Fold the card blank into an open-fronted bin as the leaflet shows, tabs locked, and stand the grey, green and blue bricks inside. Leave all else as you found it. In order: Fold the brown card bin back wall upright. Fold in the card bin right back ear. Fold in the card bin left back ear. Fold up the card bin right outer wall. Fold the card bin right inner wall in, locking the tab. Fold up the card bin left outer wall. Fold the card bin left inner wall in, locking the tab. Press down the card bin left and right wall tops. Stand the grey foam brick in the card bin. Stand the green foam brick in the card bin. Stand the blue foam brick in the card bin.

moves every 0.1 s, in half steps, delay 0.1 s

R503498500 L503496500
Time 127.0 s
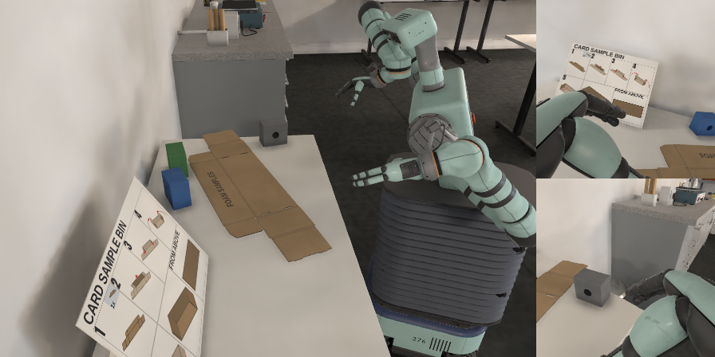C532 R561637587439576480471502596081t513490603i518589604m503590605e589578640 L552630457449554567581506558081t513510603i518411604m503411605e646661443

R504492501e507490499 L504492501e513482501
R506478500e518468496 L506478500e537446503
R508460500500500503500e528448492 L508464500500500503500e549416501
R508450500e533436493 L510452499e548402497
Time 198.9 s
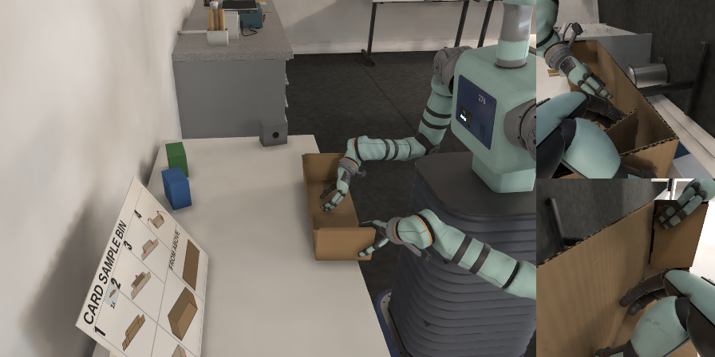C532 R538693518429570499499497400050t513508604i518571606m503571605e632672572 L553688462429571502499502400049t513492604i517430605m503431605e640663397

L497498497i500501500m500505500
L499498496m500505500
L497500494m500505500
L497500494t501485499i500510500m500504499
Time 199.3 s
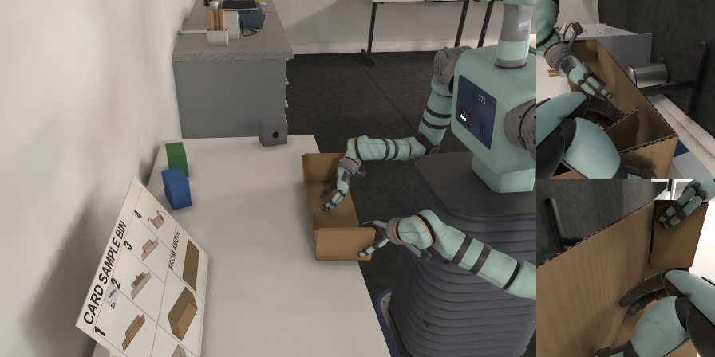C532 R538693518429570499499497400050t513508604i518571606m503571605e632672572 L553688462429571502499502400046t513491604i517430605m503435606e640663397

Ri508507499 L499500493t502469493i500520497m500509497
L499500493t504460486i500526493m501513495
L499498496i499521494
Ri508508500 L500498500t504464483i499517494m500512497
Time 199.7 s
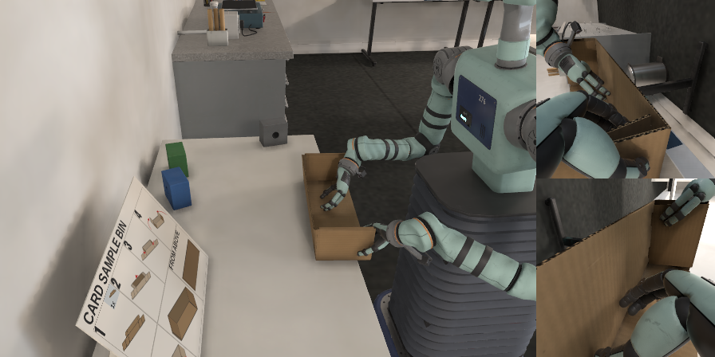C532 R537693518429570499499497400050t513508604i518570605m503571605e631672572 L552689459429571502499501400018t513477603i518447603m504446602e640662396

Ri508510500 L501496501m500509499
L500496503t503469485i500513495m500508499
Ri508512500 L500496503t503471485i500513495m500508498
L500498500t503470484i500515494m500510497
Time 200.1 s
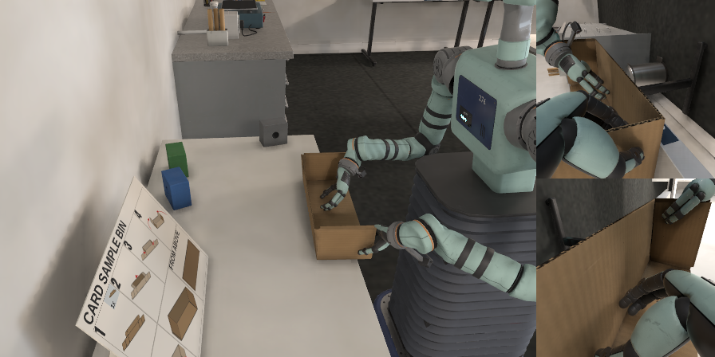C532 R537693518429570499499498400049t513508604i518569605m503571605e631672572 L552689458429571502499502400004t514469602i517453602m504452602e641661394

Ri508512500 L499498499t503470483i500516493m501511496
L497498497t504470483i500517492m501512495
L497498494m501513494
Ri508512500 L497500492500500500500t502476488i499513494m500511494
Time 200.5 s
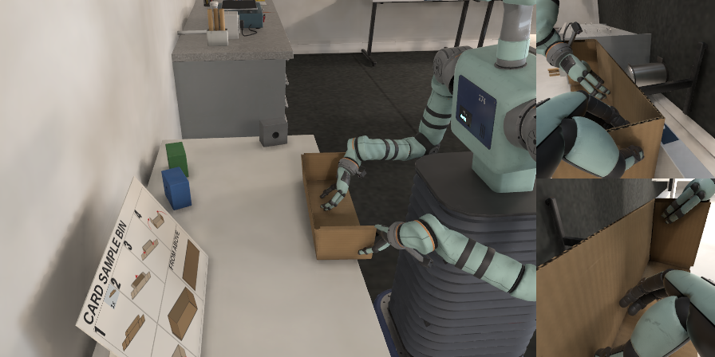C532 R538693519429570499499497400050t513508604i518570605m503571605e631672572 L552688458429571502499502400003t514468602i518452603m503452604e641661393

L497500492t501480491i498510496m501510495
L499500493t501478490i498511496
Ri508506500
Ri508504500 Lt502474486i499513494m500511494
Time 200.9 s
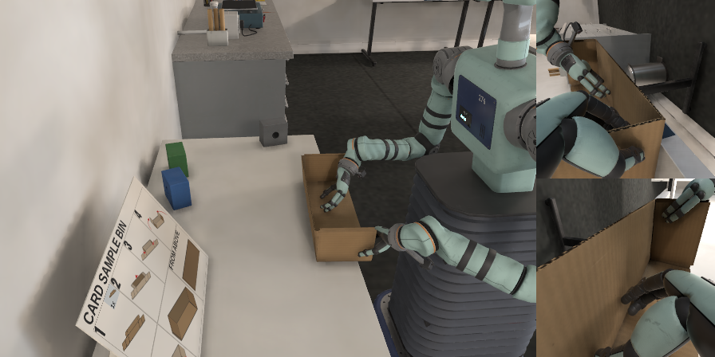C532 R537693518429570499499497400053t513508604i518576605m503571605e631672572 L552689456429571502499502400004t514469603i517453603m504453603e641660392

Ri508502500 Lt502477489i500511495
Ri508501500 Lt502478490i500510496
Ri508500500 Lt502475488i501512495
Ri507499500 Lt503472485i500514494m502513493
Ri507499500 Lt504469482i500516492m502514492
Ri507498500
R500512503i507497500 Lt502476489i499512495m501512494
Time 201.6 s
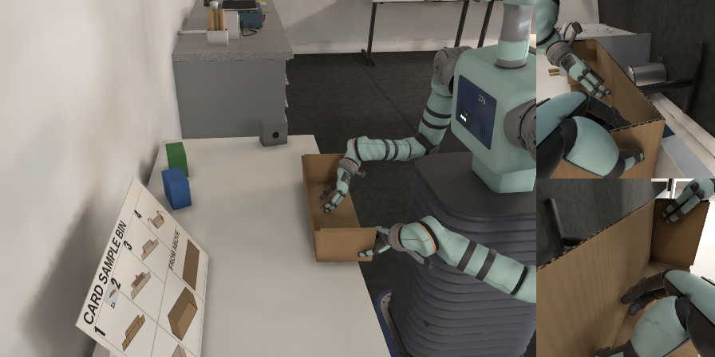C532 R537693518429570499499497400053t513508604i518576605m503571605e631672572 L552689456429571502499502400003t513469603i517453603m504453603e641660392

R500494503i507496500 Lt500492497i501505498m499505498
R507476507i507495500 L500500500t500501500i501500500m498500500
R534472520e528498508 L503500500t500501500i500499500m497499500
R566476533i497498500e562492523 L504498499t500501500i500498500m499498500
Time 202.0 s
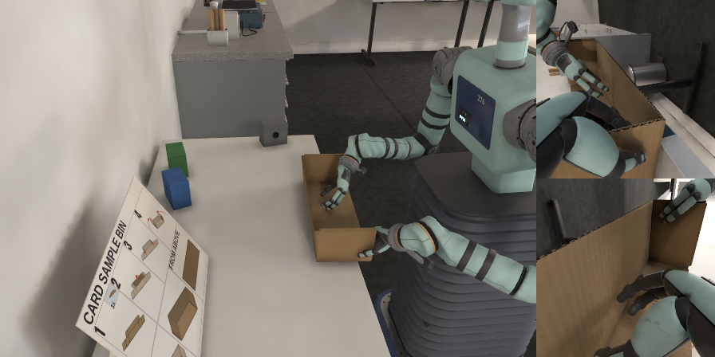C532 R539690519429571500499499400051t513508604i524572605m503571605e631672572 L552689456429571502499502400006t513471603i518452604m504452604e641660392

R583484544i495499500e582484537 L506496500497500500500t500501500i501497500m499497500
R588494551i495500500e592474544 Lt500506500i501493500m499494500
R588500554i496500500e595462547 L504496501t500514501i500485501m500487501
R585502557e593452548 Lt500518501i500482502m500483502
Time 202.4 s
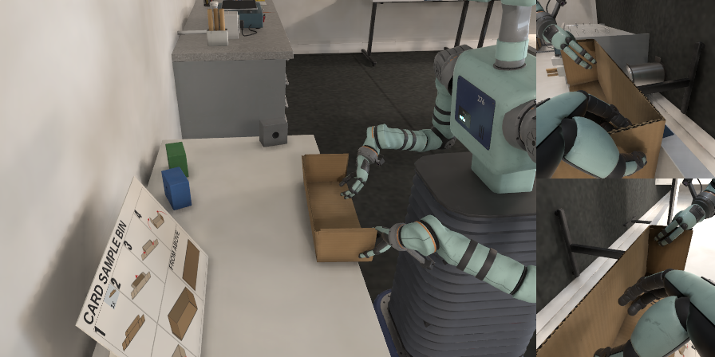C532 R556688529429571501499500400050t513508604i520571605m503571605e648669579 L553688456429571501499501400015t513474603i519447604m502447604e641660392

R568502568e578444558 L504498501500498500500t500516501i499485501m501484501
R549500581e555438569 Lt500509500
R523500588e528440574 L503498500499500501500
R494500582e499452566
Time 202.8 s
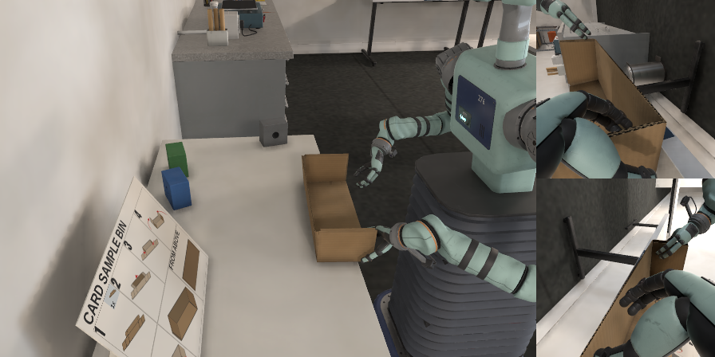C532 R569688544429571501499500400050t513508604i518571605m503571605e665657592 L553688456429571501500501400048t513491604i518430605m503430605e642660392

R462498549e463486542 Lt500501500
R439498518e439516518
R441498503e439522504
R449496500e448518501 L497498500
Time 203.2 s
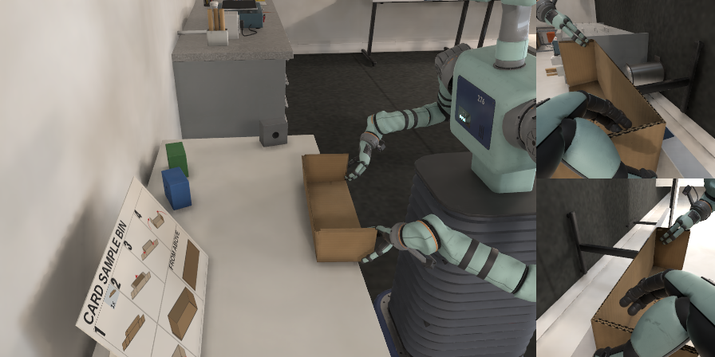C532 R560688554429571501499500400050t513508604i518571605m503571605e658653602 L553688456429570500499500400050t513492604i518430605m503429605e642660392

R456498499 L482496499
R456498499 L462496499500498500500e466508508
R448496499500498500500 L446498500e455508514
R439498499 L439498499500498500500
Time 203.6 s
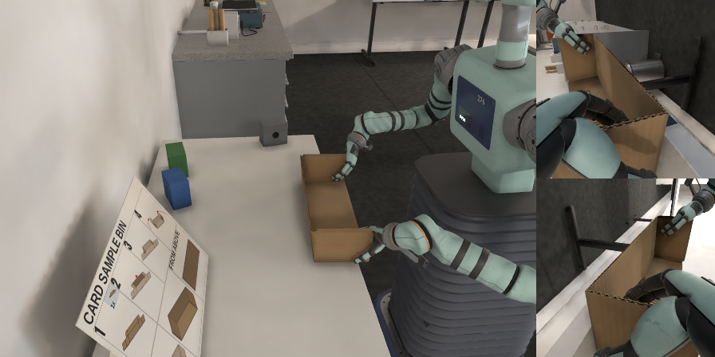C532 R549688553429571501499500400050t513508604i518571605m503571605e647656602 L547688456429570500500500400050t513492604i518430605m503429605e638661393

R438498497500498500500 L436498499500496500500
R439496499 L436498499
R439496499500498500500e438506492 L438496497500498500500
R439496499e438506489 L438496497500496500500
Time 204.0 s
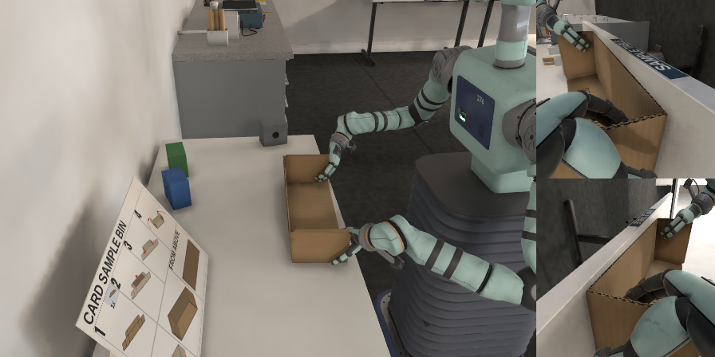C532 R535688553430571499501500400050t513508604i518571605m503571605e633657603 L533689456429571499502500400050t513492604i518430605m503429605e626661395

R439496499501498501500e438502489 L436496499
R438496500501498501500e438500489 L441494500500498497500
R439496499500498500500e438496486 L465482499500498486500
R446492497500498497500e441492489 L489468500500498475500
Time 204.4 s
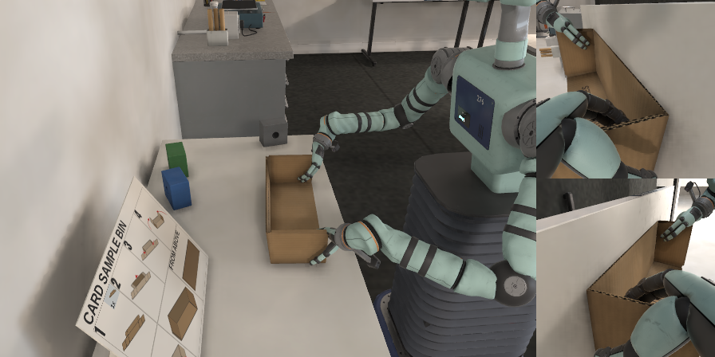C532 R521689553430571498503500400050t513508604i518571605m503571605e619658600 L519688455431573497504500400050t513492604i518430605m503429605e613659398

R470478499501498484500e445478504 L496460499501500467500
R494466500501500470500 L490464499504500467500
R497462500500500466500 L462476493508500475500
R484468501499500467500 L432490492511502483500
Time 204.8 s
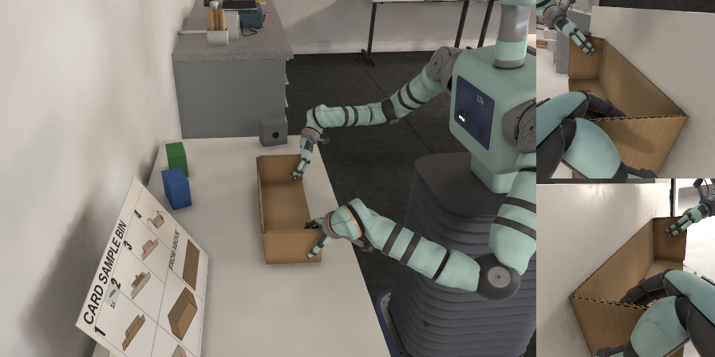C532 R515684553441581498504500400050t513508604i518571605m503571605e607653601 L517681455449586499504501400050t513492604i518430605m503429605e602652396

R455480503494500475500 L426496492511502489500
R431490501490500484500 L436500493508500492500
R429496500490500490500 L465512496
R443498500493500493500 L492522497
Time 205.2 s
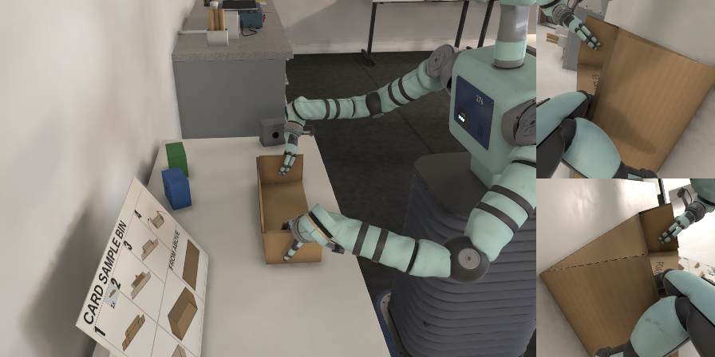C532 R504681553456589493504494400050t513508604i518571605m503571605e592646599 L502682454458590506504508400050t513492604i518430605m503429605e588646402

R472508500496500496500 L504524499
R492522500 L504532499
R499528499 L503532497
R499528499 L501532496
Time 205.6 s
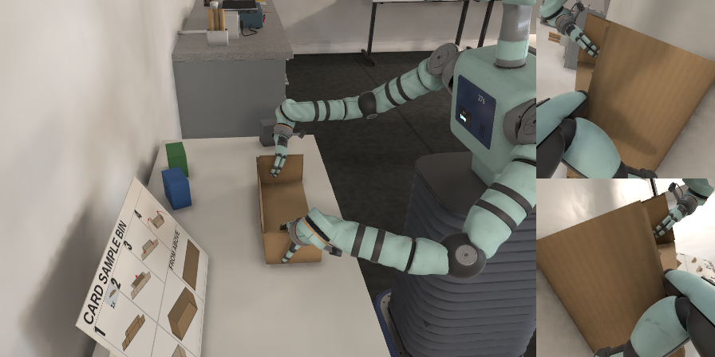C532 R499684553458590490504491400050t513508604i518571605m503571605e584644593 L502683454458591507504510401050t513492604i518430605m503429605e587646405

R497526500
hold
hold
hold
